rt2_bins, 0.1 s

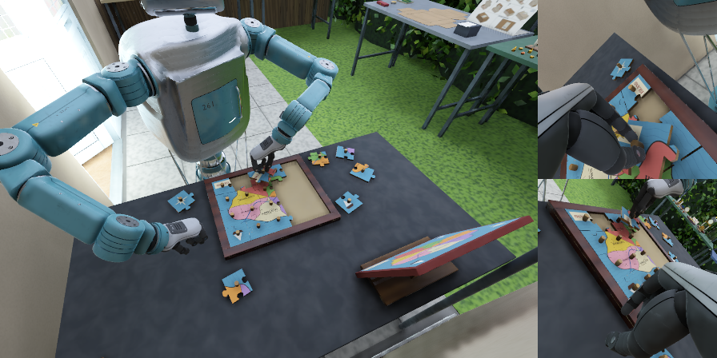R 442 -364 77, 0 2 -100, 16 99 2, 16, tips 15 25 125, 15 69 126, 6 43 74. L 393 -40 80, 0 0 -100, 44 90 0, 2, tips 15 -33 124, 16 -57 126, 7 -44 68. Base. Camera 796 -450 677, -45 49 -75, 74 67 -1

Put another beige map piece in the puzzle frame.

0 133 106 128 128 129 103 213 128 128 128 128 128 128 128 128 128 120 120 128 128 128 100 255 128 128 128 128 128 128 128 128 128 128 128 128
